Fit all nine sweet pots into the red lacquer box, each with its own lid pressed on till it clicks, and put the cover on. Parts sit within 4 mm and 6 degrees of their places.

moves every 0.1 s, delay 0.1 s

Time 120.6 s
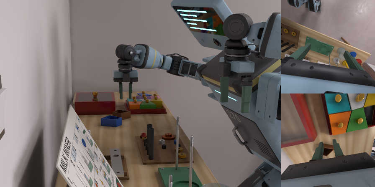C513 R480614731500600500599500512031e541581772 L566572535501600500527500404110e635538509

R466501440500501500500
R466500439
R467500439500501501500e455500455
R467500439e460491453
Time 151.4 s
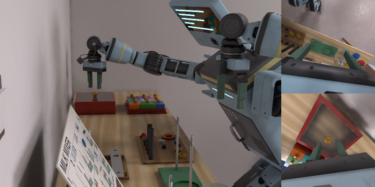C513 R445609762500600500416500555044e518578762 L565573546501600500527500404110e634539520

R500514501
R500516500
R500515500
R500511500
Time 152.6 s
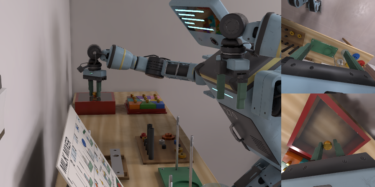C513 R445617763500600500416500555025e520582764 L565573546501600500527500404110e634539520

R500500500
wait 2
R500497500 L500498500
R500490500e500492499 L501491500e499495498
R500481500500500501500e501484498 L501483500e499488498
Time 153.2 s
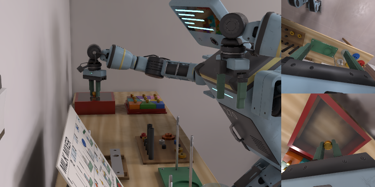C513 R445614763500600500417500555025e519580764 L565569546501600500527500404110e634538520

R500474499e500479497 L501477500500500501500e499482499
R500471500e499477495 L501473500e500479501
R500475500e499478496 L500477500e500479501
R500478500e500479497 L499480500e500479501
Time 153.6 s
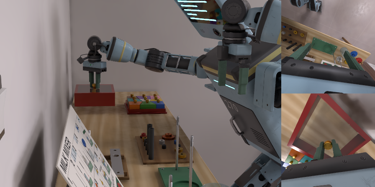C513 R445603763499600500417499555025e519571762 L565559546500600500527500404110e634529520

R500480499e499479496 L499480500e499479501
R500481500e499479496 L500481499e500479501
R500488500e500483497 L500488499500500499500e500483499
Le498492499
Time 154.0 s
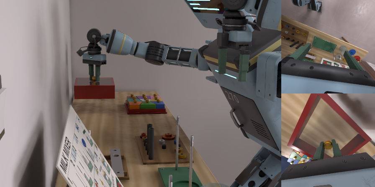C513 R445597762499600500417499555025e520563761 L565552546501600500527500404110e634521520

R500500500 L499500500
R501500500500500499500
R500497500
hold
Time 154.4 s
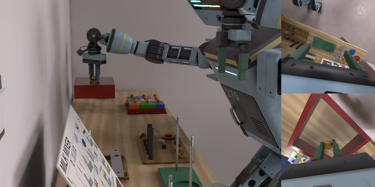C513 R445597763500600500416500555025e519562760 L565553546501600500527500404110e634520520

R501499500
R505499500
R512499501
R526499501
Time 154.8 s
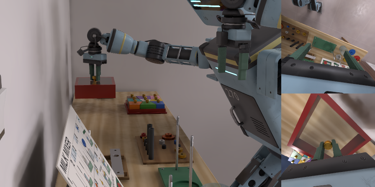C513 R449597763500600500416500555025e521563763 L565553546501600500527500404110e634520520

R540499501
R552499502
R559499502
R564499501
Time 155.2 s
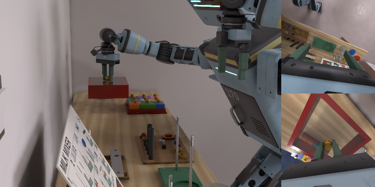C513 R471598764499600501416499555025e539566780 L565553546501600500527500404110e634520520

R568499501
R568500502
R565500502
R553501501e552482511
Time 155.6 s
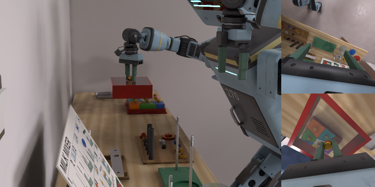C513 R499598766499600501416499555025e566558793 L565552546501600500527500404110e634520520

R538503500e539490506
R521503500
R508501501
hold
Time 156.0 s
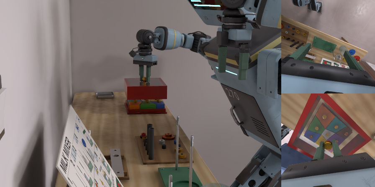C513 R507599766500600500416500555025e577555795 L565553546501600500527500404110e634520520

R500499500
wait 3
R500504500
R500508500
R500510500
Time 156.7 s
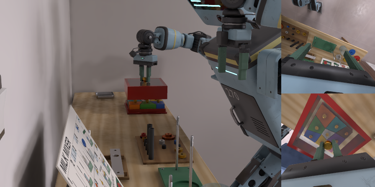C513 R507600766500600500416500555025e577554795 L565553546501600500527500404110e634520520

R500510500
R501511500
R501512500
R500513500
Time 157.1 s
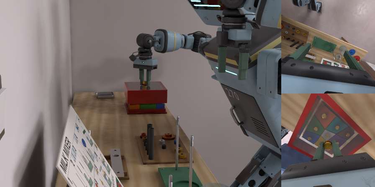C513 R507606766500600500416500555025e578554795 L565553546501600500527500404110e634520520

R500512500
R500510500
R500508500
R500507500
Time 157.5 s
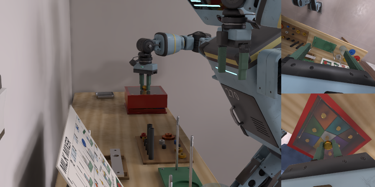C513 R507611766500600500416500555025e578554795 L565552546501600500527500404110e634520520

R500507500
R500507500
R500507500
R500505500
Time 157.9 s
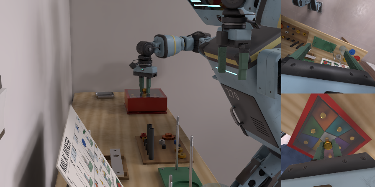C513 R507614766500600500416500555025e578554795 L565552546501600500527500404110e634520520

R500503500
hold
R500501500
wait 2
R500500500
R500499500500500500519
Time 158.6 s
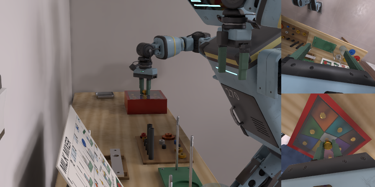C513 R506615766500600500416500555025e577554795 L565553546501600500527500404110e634520520

hold
hold
hold
R500499500
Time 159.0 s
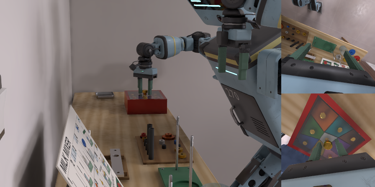C513 R507615766500600500416500555044e577554795 L565553546501600500527500404110e634520520

R500497500
R500492500
R500478500
R501465500
